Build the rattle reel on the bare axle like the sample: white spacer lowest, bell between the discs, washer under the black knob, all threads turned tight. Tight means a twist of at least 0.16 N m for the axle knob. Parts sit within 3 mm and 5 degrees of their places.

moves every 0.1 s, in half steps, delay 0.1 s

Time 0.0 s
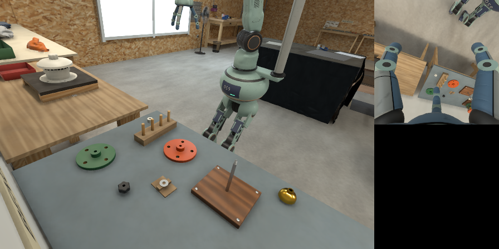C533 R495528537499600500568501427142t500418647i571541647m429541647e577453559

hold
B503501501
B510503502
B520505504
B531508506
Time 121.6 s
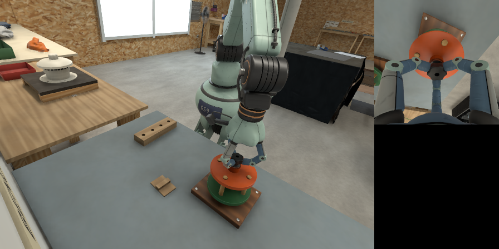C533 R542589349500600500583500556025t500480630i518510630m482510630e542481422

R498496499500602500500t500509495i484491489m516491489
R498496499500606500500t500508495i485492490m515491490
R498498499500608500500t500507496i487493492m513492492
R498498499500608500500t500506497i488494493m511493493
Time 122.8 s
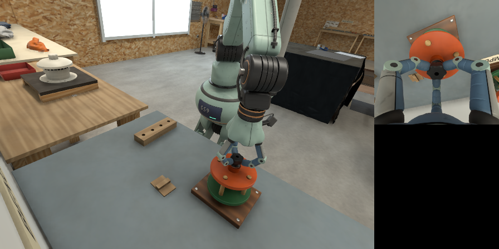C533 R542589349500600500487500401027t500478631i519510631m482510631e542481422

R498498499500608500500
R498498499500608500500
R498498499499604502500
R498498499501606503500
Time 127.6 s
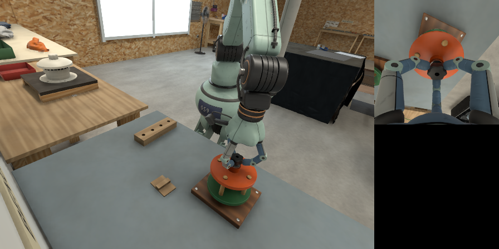C533 R542589349500600500575500566029t500478631i519511632m480511632e542481422

R500498500500508500500t500514491i478488482m521488483
R498496499500544500500t500512493i480489485m519489486
R498496499500584500500t500510494i482490487m517491488
R498496499500602500500t500509495i484491489m515492490
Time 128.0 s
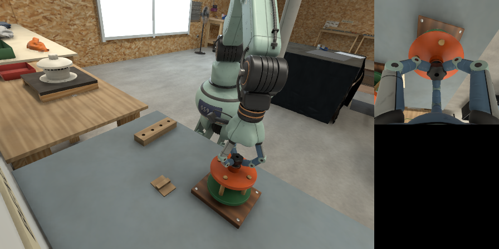C533 R542590349500600500588500548026t500480630i518510631m481510631e542481422

R498496499500606500500t500507496i486492490m513493491
R498496499500606500500t500506497i487493492m512493493
R498498499500608500500t500505497i488494492m510494493
R498498499500606500500t500504497i489495493m509495494
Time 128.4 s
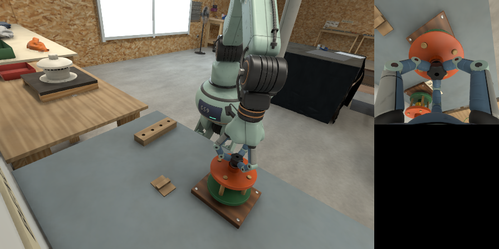C533 R542589349500600500592500460026t500479631i519510631m482511631e542481422

R498498499502604501500t500504498i490496494m508495495
R498498499502608501500t500504498
R498498499500608500500
R498498499500606500500i489496494
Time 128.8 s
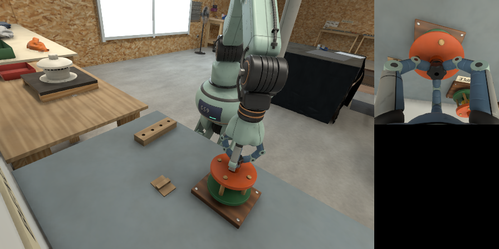C533 R542589349500600500544500410027t500478631i519510632m481511631e542481422

R498498499500604500500
R498498499499606502500
R498498499502606501500
R498498499500604500500
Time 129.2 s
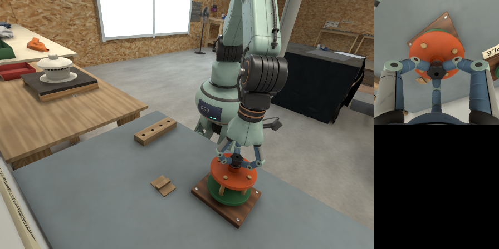C533 R542589349500600500467500405027t500478631i519510632m481510631e542481422

R498498499500606500500
R498498499500606500500
R498498499500604500500
R498498499502606501500
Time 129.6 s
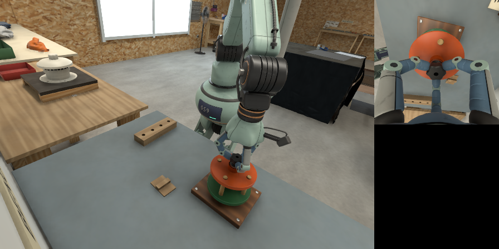C533 R542589349500600500409500458027t500478631i518509631m481510631e542481422

R498498499502606501500
R500498500499604502500
R500498500499606502500
R500498500500604500500
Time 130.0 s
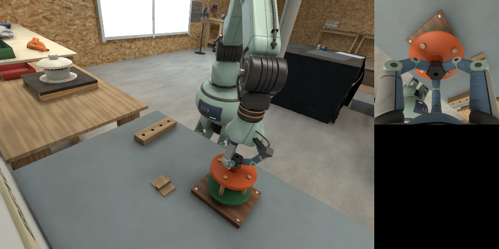C533 R542589349500600500407500536027t500478631i518510631m481510631e542481422

R500498500500604500500
R500498500502606501500
R500498500502598501500t500504498i493497496m507497496
R500498500500564500500t500501500i497499499m503499499
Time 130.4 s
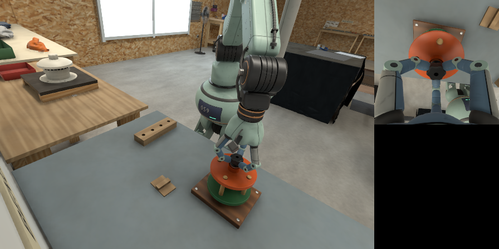C533 R542590349500600500461500592027t500478631i518510631m480510632e542481422

R500498500500524500500t500499500i501500500m499500500
R498498499500508500500t500496500i502501500m497501500
Rt500495500i504502499m496502499
R500500500
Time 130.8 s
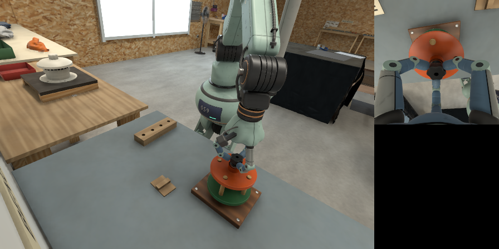C533 R542589349500600500480500598033t500475631i520511632m477512632e542481422

Rt500498500
Ri502502501m499501501
Rt500499501i502502501
R500500500500476500500m499501501
R500500500500436500500
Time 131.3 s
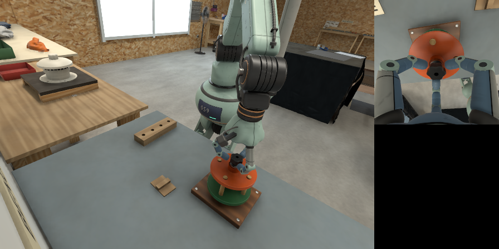C533 R542589349500600500478500598039t500472632i524513632m476513632e542481422

R500500500500410500500
R500500500500402500500m500501500
R500500500500400500500
R500500500500398500500
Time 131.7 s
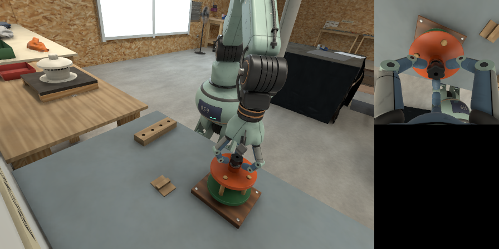C533 R542589349500600500422500562040t500472633i524514632m475514632e542481422

R500500500500402500500
R500500500499400497500
R500500500499400497500
R500500500500402500500
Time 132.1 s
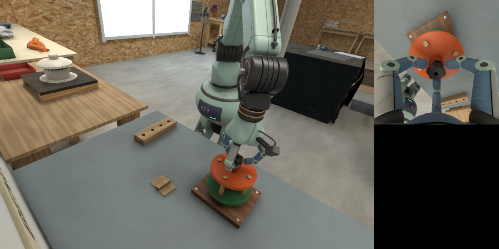C533 R542589349500600500400500491041t500472633i524514632m475514632e542481422

R500500500500400500500
R500500500500400500500
R500500500500400500500
R500500500500400500500
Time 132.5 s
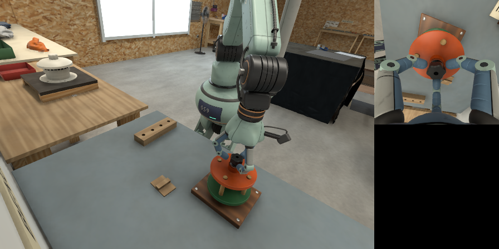C533 R542589349500600500427500432041t500472633i524514632m475514632e542481422

R500500500501402498500
R500500500501402498500
R500500500498402499500
R500500500498398499500
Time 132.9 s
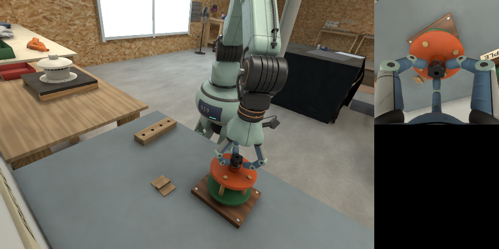C533 R542589349500600500494500400041t500472633i524514632m475514632e542481422

R500500500500400500500
R500500500500400500500
R500500500500400500500t500505500i496498500m504498500
R500500500500402500500
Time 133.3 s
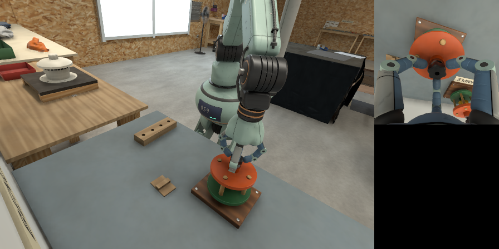C533 R542589349500600500566500424041t500472633i524514632m475514632e542481422

R500500500500422500500t500505500m504498500
R500500500500464500500t500503500i497498500m504498500
Rt500503498i494496497m506496497
Rt500510493i485491489m515491489
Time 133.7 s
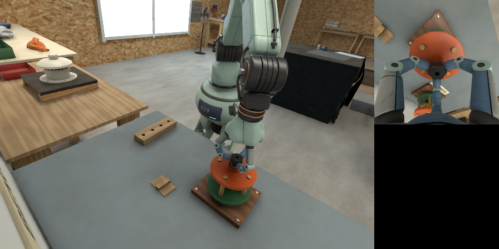C533 R542589349500600500595500469030t500477633i520512632m480512632e542481422

Rt500513491i481489485m518489485
R498498499500524500500t500510494i484491489m515491489
R498496499500564500500t500508495i486492491m513492491
R500496500500590500500
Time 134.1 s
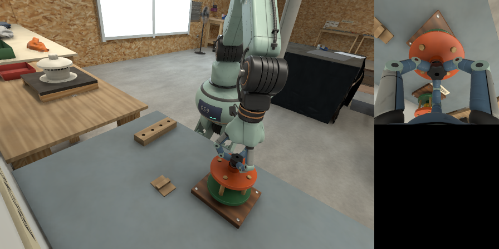C533 R542590349500600500590500456026t500479631i519511631m482511630e542481422

R500498500500600500500i485492490m514492491
R498498499500600500500t500509495i484492490
R498496499500602500500
R500496500500598500500i485492491m513493492
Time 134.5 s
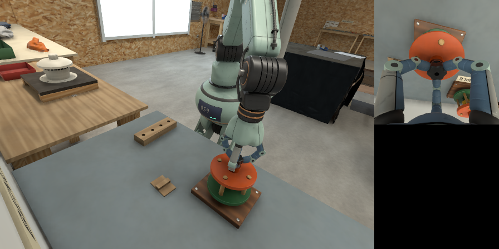C533 R542590349500600500535500406026t500479631i519510631m482510631e542481422

R498498499500598500500t500508495i486493491m512493492
R498498499500600500500t500506496i488494492m511494493
R498498499502602501500t500506497i489495493m509494494
R500498500502600501500t500506497i489495494m509495495
